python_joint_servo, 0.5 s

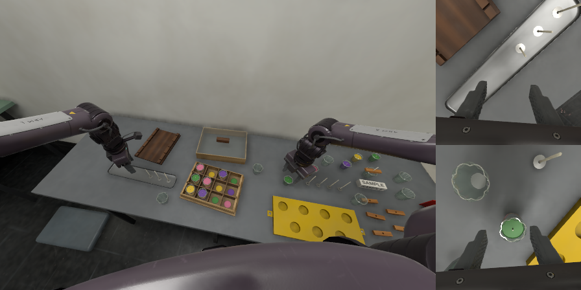R joints 89 70 -120 99 -60 -5 9, 410 -389 925, 0 0 -100, -95 -31 0, 58. L joints 98 42 -126 78 -61 12 -125, 545 310 970, 0 0 -100, -95 -31 0, 58. Torso joints 865. Base. Head -9 52. Camera 131 -13 1570, 61 -9 -79, -15 -99 0
right.servo_j([1.560, 1.230, -2.091, 1.737, -1.044, -0.088, 0.164])
right.gripper.move(0.058)
left.servo_j([1.703, 0.731, -2.192, 1.359, -1.062, 0.206, -2.174])
left.gripper.move(0.058)
torso.move(0.865)
base.move(0.000, 0.000, 0.000)
head.move(-0.153, 0.900)

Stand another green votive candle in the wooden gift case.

right.servo_j([1.549, 1.226, -2.095, 1.728, -1.028, -0.093, 0.159])
left.servo_j([1.703, 0.732, -2.192, 1.360, -1.062, 0.205, -2.173])
head.move(-0.151, 0.900)
